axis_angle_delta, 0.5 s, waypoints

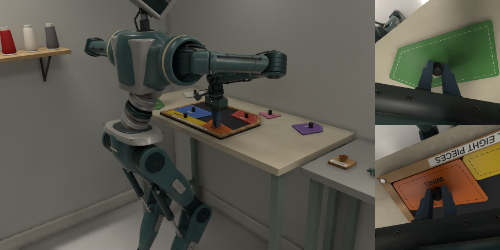R 265 -146 32, 0 0 -100, 13 99 0, 17. L 278 389 22, 0 0 -100, 72 70 0, 17. Base. Camera -720 -1245 575, 56 75 -35, 79 -61 -4

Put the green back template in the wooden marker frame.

right position: -0.1 -0.1 -0.2; gripper: 5.7
left position: 0.0 0.0 0.5; gripper: 1.0
base: 0.0 0.0 0.0
